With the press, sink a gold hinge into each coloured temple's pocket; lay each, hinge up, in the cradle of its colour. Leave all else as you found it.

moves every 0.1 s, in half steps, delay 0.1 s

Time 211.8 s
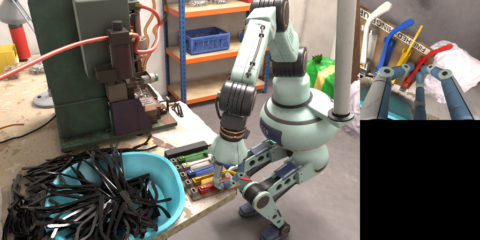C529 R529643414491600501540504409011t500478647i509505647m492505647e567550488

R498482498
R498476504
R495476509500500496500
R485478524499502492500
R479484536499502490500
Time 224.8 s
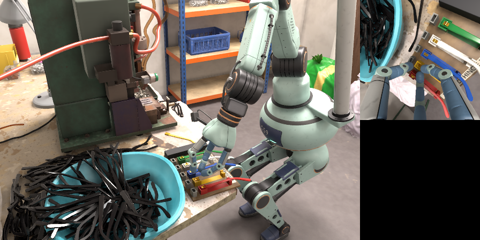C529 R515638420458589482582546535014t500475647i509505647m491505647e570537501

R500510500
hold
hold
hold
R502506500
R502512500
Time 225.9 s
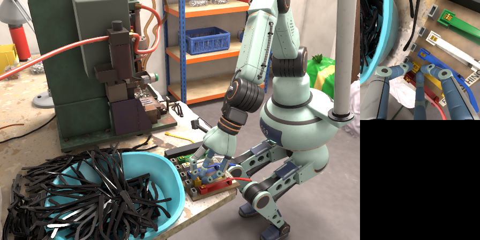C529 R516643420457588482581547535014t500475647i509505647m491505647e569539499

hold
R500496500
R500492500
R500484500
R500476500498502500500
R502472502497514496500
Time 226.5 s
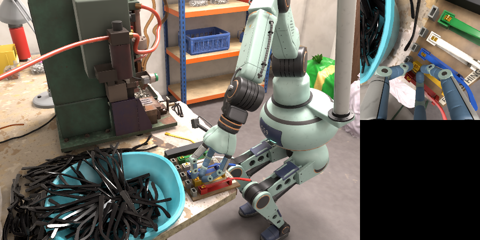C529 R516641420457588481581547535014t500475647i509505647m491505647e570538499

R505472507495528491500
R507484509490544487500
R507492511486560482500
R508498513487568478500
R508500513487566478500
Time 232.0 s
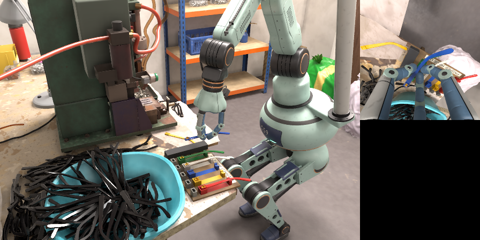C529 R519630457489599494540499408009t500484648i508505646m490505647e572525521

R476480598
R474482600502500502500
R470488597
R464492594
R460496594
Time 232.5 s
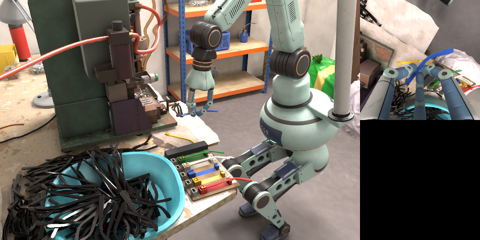C529 R512625485488599494540499409009t500484648i508505646m490505647e579519534

R456498595
R456498595
R454498595
R451498585
R447500572
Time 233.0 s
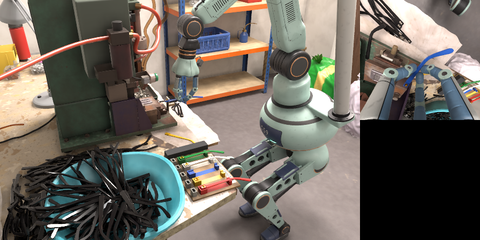C529 R501624510488599493540499409009t500484648i508505646m490505647e579519538

R442502549
R440502529
R450506510
R460510501
R472510495
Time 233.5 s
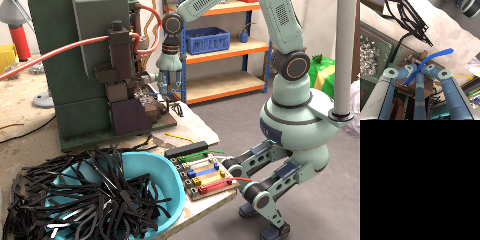C529 R486625522489599494540499409009t500484648i508505646m490505647e569522538

R485506494
R494502497
hold
hold
R497506496504502500500
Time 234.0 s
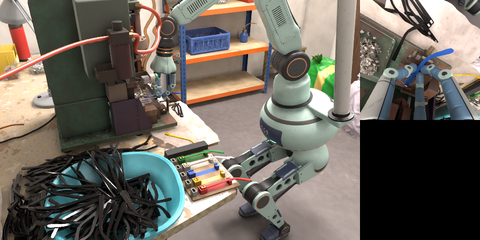C529 R482626521488599494540499409009t500484648i508505646m490505647e566524537

R493512493508502501500
R493514493508502501500
R495512495
R496510498
R496508498
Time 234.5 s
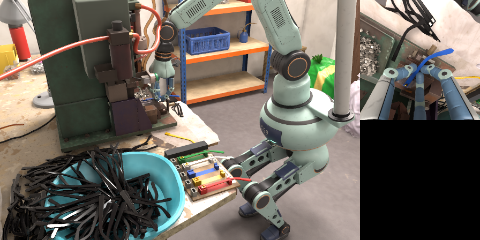C529 R480629520488599499539504408009t500484648i508505646m490505647e563526536

hold
Ri501500500
hold
Ri501499501
Rt500498499i500498500m501500500
Rt500498500
R500502500502500500500i499497499
Rt500498499
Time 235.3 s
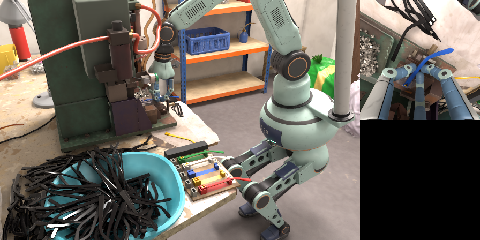C529 R480630520488599499539504408009t500482648i509505647m491505646e563526535

R500500500500500500500t500498500i499499500
Rt500498500i499500500
Rt500497500i500501500
Rt500497500
hold
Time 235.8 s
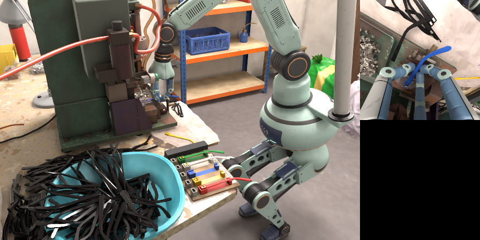C529 R480630520487599500539505408010t500479648i508504646m492505646e563526535

Ri500501500
hold
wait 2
R500496498
R504490499
R510484501t500501500
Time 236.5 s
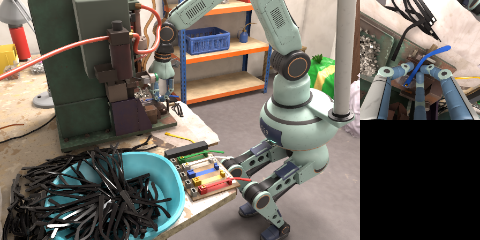C529 R480629520487599500539505408012t500477648i508505646m492505646e563526535

R521480509
R537480513498500500500t500502499
R554484505496500500500
R566490490494500499500
R567496460494498499500
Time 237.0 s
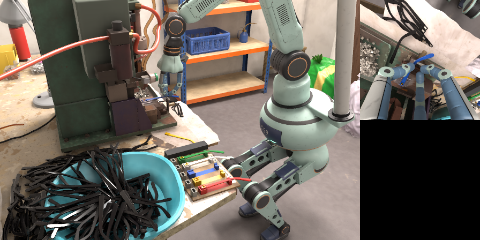C529 R490624521487599497539503408011t500479647i508505646m492505646e571522537

R563500433494498499500
R555502414496500498500
R548502405
R544502403
R544502401
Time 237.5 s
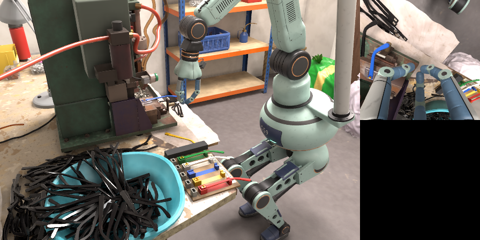C529 R505624500488599495539500408010t500479647i508505646m492505646e580518537

R538504404500494500500
R532504407502484500500
R521508408506472503500
R513512409509460505500
R507514410513454506500
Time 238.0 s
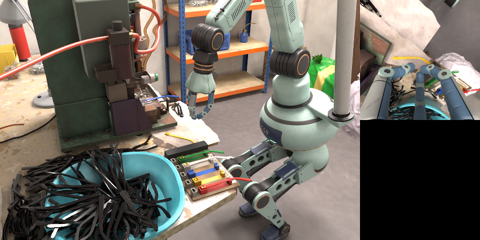C529 R514626475487599497553505415010t500479647i508505646m492505646e577521531

R505514412513452506500
R503514412513450506500
R503514414513450506500
R503514414513450506500
R505514414511450505500
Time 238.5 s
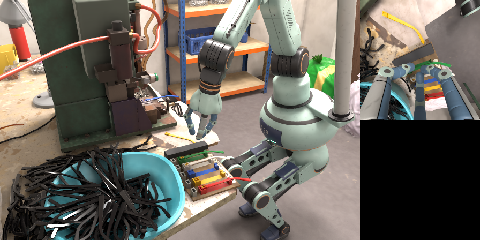C529 R515630451482598503584518449010t500479647i508505646m492505646e570528515

R504514420511450507500
R503514430509452511500
R503514442504452515500
R502514454500450516500
R501514462498450518500
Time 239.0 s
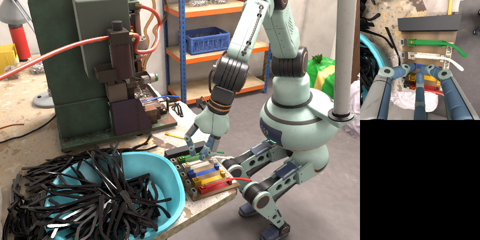C529 R515633432471596501595529495010t500479647i508505646m492505646e568537502

R500514466496452518500
R502516466496452518500
R502516470496456518500
R501520476496466514500
R500522484499478508500
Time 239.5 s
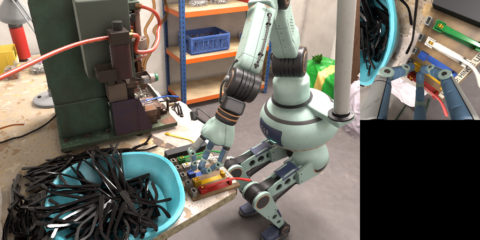C529 R515638422459590483583544533010t500479647i508505646m492505646e570536501

R499520492500488504500
R500516498
R500508502
hold
hold
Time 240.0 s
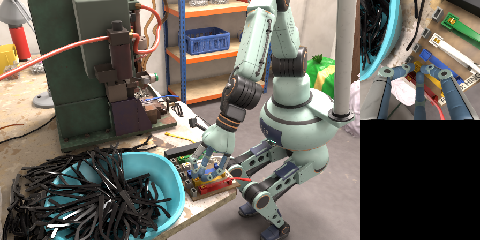C529 R515642421458588479579547540010t500479647i508505646m492505646e569538500

hold
Rt500496500
hold
Rt500497500
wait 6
R502504500
R502508500500498500500
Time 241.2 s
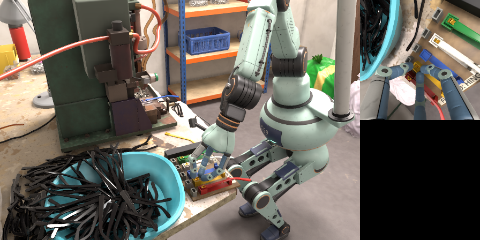C529 R515641421458588479579547539013t500475647i508505646m492505646e569538500

R502510500
R502510500
R502508500
R500504500
hold
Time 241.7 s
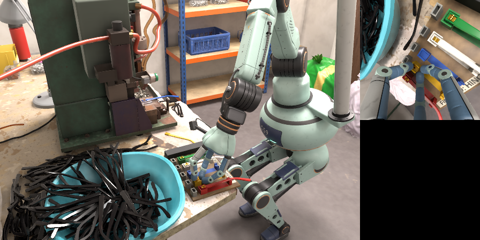C529 R516644421458588479579547540013t500475647i508505646m492505646e569538499

Ri501500500
hold
hold
R500502500
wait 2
R500500502t500501500i500501501
hold
R502498502500500498500t500502499i500502502
Rt500502499i501503502
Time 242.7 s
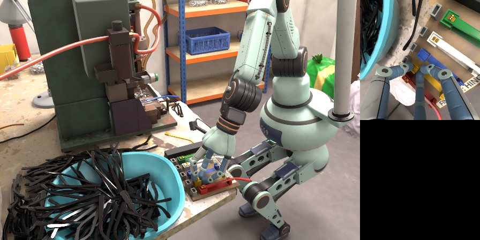C529 R516644421458588479579547540013t500476647i508504646m492505646e569538499

R502500500t500501500
R504500500t500499500
Rt500498501i502503500
Ri502503499
Ri502502498
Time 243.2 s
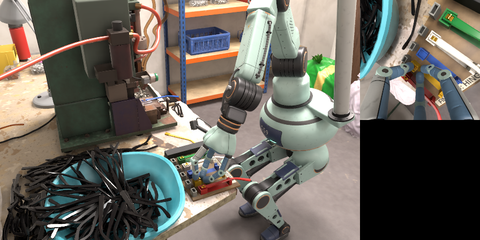C529 R516643421459589479579546540013t500476646i508505647m492505646e569538500

R500500500i501500498
Ri500499500
R502500502i499498501
hold
R502500502
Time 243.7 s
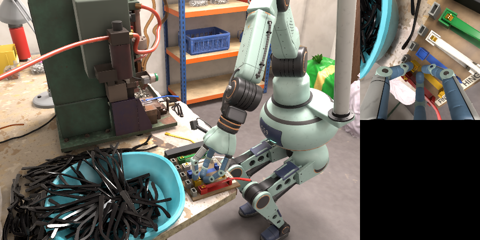C529 R517644421459589479579546540014t500475647i510506646m492505646e569538500

hold
hold
R500500500497502508500
R500500498494502515500
R500500498492500517500
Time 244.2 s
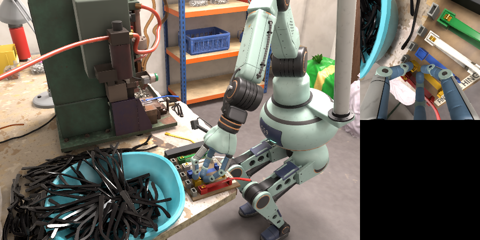C529 R517644422457588478578548539013t500475647i509505646m492505646e570537500

R498502498492498517500
R498502498492500515500
R500502498493500511500
R500500498495500507500
hold
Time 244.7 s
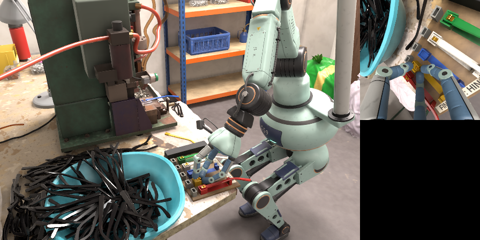C529 R516644421445579472571561536013t500475647i509505646m492505646e571537500

hold
hold
R498502502
R496502501
hold
hold
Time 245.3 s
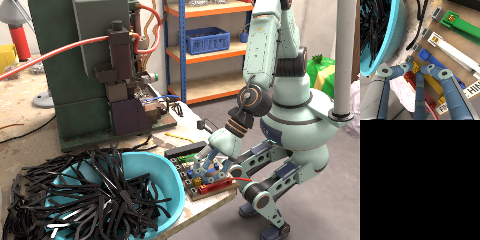C529 R516644421444578472570563535013t500475647i509505646m492505646e571537500

hold
R500502500
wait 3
R498500498i500501501
hold
Ri500502501
hold
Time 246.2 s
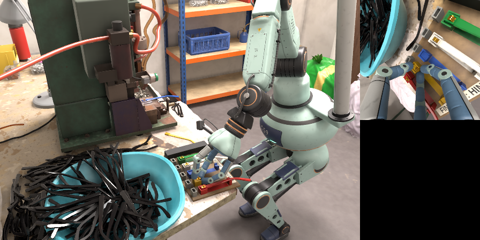C529 R515644421444578472570563535013t500475647i508505647m492505646e571537500

Rm500499500
Ri501503501
hold
Ri501503500
hold
Ri500502500
hold
Ri500501501
hold
Rt500501501i500499501
hold
Ri501499501
Rt500502501i502500500
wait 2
Rt500502500i501501500
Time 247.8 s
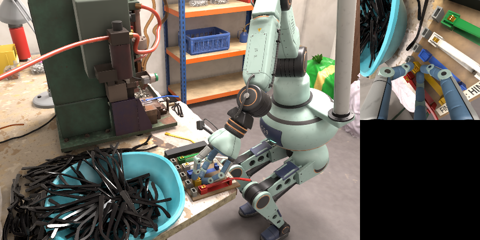C529 R515644421444578472570562535012t500477649i509504647m492505646e571537500

Rt500503500i500502500
Ri499502500
Rt500503500
Rt500504499i499502500
Rt500504499i498501500
Rt500504499
Rt500502500i498500500
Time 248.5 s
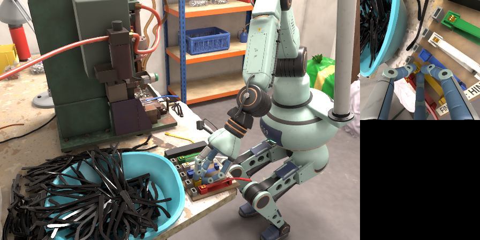C529 R515644421444578472570563535008t500483648i508505646m492505646e571537500

Rt500502500i499500500
Rt500503500i500499500
hold
Rt500504499i502499500
Rt500505498i502498501
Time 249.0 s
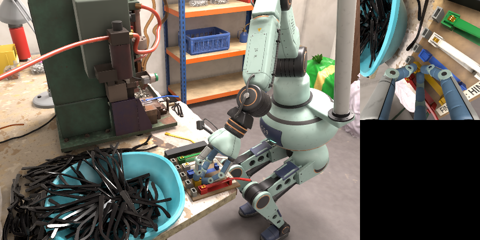C529 R515644421444578472570563535007t500484649i508505647m492506646e571537500

hold
hold
Rt500504498i499502499
Rt500505498i500503500
Ri500503500
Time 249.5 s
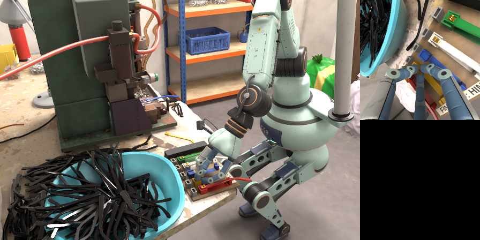C529 R515644421444578472570563535004t500489647i509505647m492505646e571537500

Ri500502500
Ri499502500
Rt500502500
R500502500502500498500
hold
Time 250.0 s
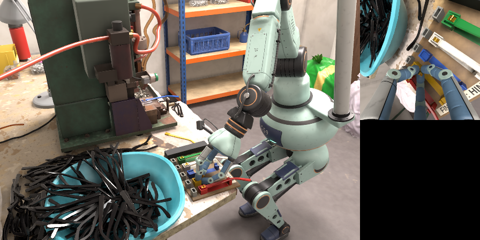C529 R515644421444578472570562535003t500490647i508506646m492506646e571537500

R498500500502500496500t500500499i501498501
R498500500503500494500t500499499i501497500
R498500502503500494500i500498500
R498500502503500492500
R498498500503500492500i499501499
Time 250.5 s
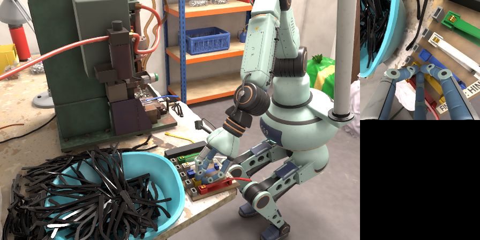C529 R515644421448581474572559537004t500489646i509504647m492505646e570537500

R500498500503500492500t500502500
R500498500505500493500
R498498500505500493500
R498500500503500492500i501500501
R500500500
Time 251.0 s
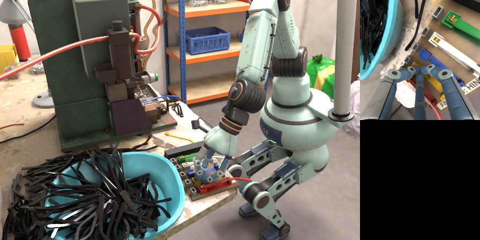C529 R515643421454586477576552539003t500491646i508505646m492505646e570537500

R500500500502500498500t500501501
hold
Rt500500501
R500500500t500499500
R500498500t500498499
R500494500t500498498
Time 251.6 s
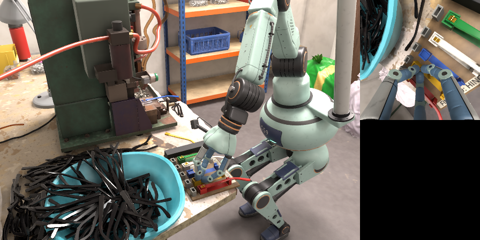C529 R515643421455586478577550539003t500490647i509505647m492505646e569537500

R500486500
R500478500t500501500
R500478500501510494500t500501501
R502482500499522488500
R506488499500532480500
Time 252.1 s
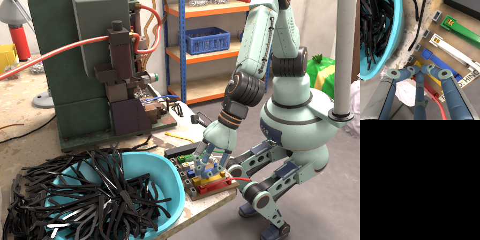C529 R515639421457588480581548535004t500490646i509505647m492505646e570536501

R508496499501540476500
R508500499499544472500
R508502501499546472500
R508502501499546472500
R508502501501546472500
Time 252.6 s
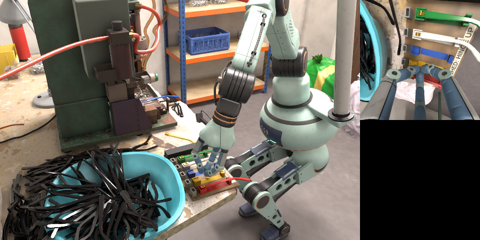C529 R518638421474596494596526500004t500490647i509505647m492505646e568540497

R508500501501546472500
R508500501499544472500
R506502501499538476500
R504502500500528482500
R502502500501518488500
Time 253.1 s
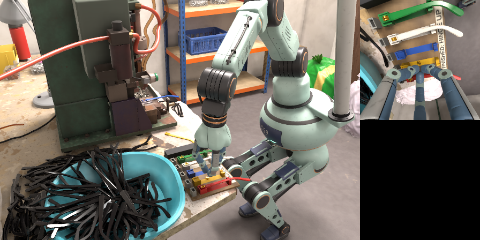C529 R521638422497600500592503462004t500490647i509505647m492505646e563546493

hold
hold
hold
Rt500486500
hold
Rt500488500
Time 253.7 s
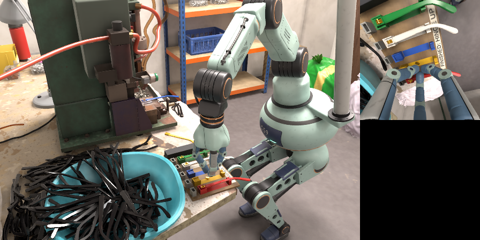C529 R521638422500600500590500457005t500487647i509505647m492505646e562548493

hold
hold
hold
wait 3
R500502502496508498500t500491495i503502486m496503487
R498504504495518495500t500493490
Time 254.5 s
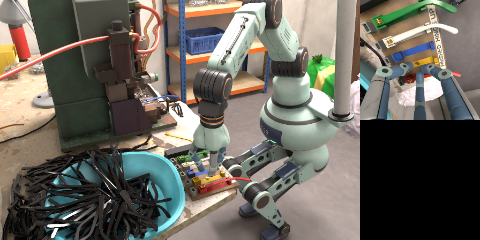C529 R521638422500600500590500457013t500475647i509505646m492504646e562548493

R495508505493526493500t500495487
R493510505489532493500t500502491
R493510505489534493500t500504495i502501499
R493510505489534491500t500504498
R496512503491528493500t500506500
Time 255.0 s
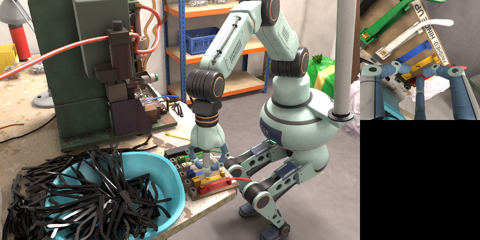C529 R520641423506599491575490435021t500472633i512507633m488507633e561547496

R496514503495520495500t500506500
R498512502497510496500t500507500
R500510500t500507500
R500506500500500500500t500506500
Rt500501499i499500499m501499499
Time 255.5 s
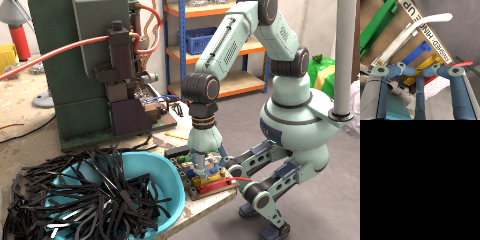C529 R520644423508599486566484426015t500482633i512507633m488507633e559546497

Rt500502498i496498497m504497497
Rt500502500i501500500m499500500
Ri501500501
R500504500m498501501
R500508500
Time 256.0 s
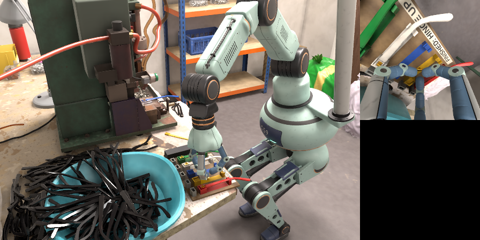C529 R519644423508599486566484426012t500485632i512507632m488507632e559547497

R500512500
R500512500
R500508498
R500504498
R500502500
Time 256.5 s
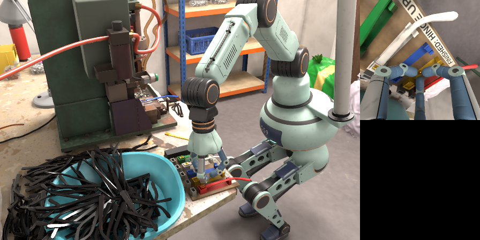C529 R520646423508599486566484426012t500485633i512507632m488507632e559548496

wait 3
R500502500
hold
R500502500
hold
hold
Rt500501500i499500500m501500500
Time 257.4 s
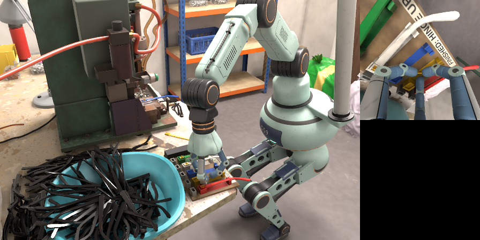C529 R519647423508599486566484426012t500485633i512507632m488507632e558548496

Rt500503499i496498498m504498498
Rt500504497i494497496m506497496
Rt500504498i495497497
Rt500503501i499499502m501499502
Rt500500501i500500501m500500501
Rt500502499i497498498m503498498
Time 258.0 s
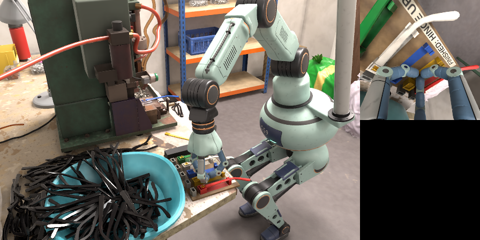C529 R519647423508599486566484426005t500489632i509505632m491505632e558548496

Rt500502498i496498496m504497496
Rt500504498i495497497m505497497
hold
hold
R500498500
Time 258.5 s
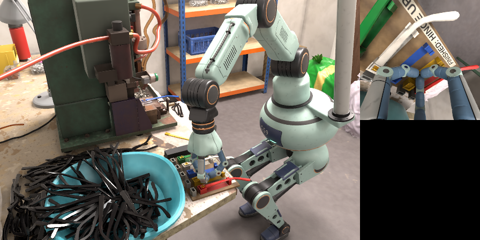C529 R519647423508599486566484426005t500489632i509505632m491505632e558548496

R500494500
R500490500
R500484500
R500476500
R500472502500502500500
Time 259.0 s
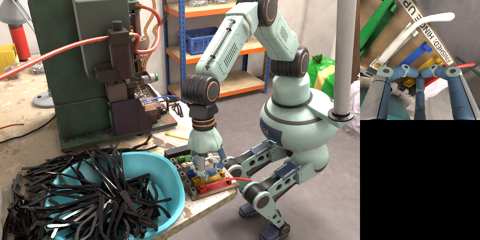C529 R519644423508599486566484426005t500489632i509505632m491505632e559547497

R497474510502508500500
R493480521504516500500
R487488537506524501500
R486496547506532501500
R484498548506536501500
